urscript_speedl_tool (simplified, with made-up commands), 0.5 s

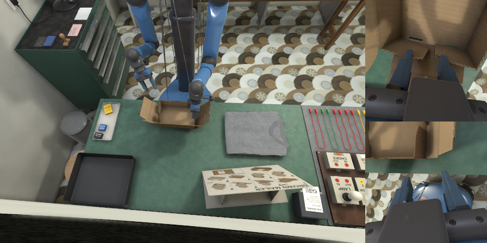R -252 957 707, 33 85 -42, -94 32 -8, 50. L 17 1008 550, -3 99 -11, 12 12 99, 43. Base. Camera 1088, -5 90 44, 100 6 0

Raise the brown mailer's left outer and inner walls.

right: speedl(in_tool([-0.006, 0.180, 0.019, 0.59, -0.02, 0.58]), a=5)
right: rq_move(120)
left: speedl(in_tool([0.000, 0.000, 0.000, 0.00, 0.00, 0.00]), a=5)
left: rq_move(129)
set_base([0.000, 0.000, 0.000])
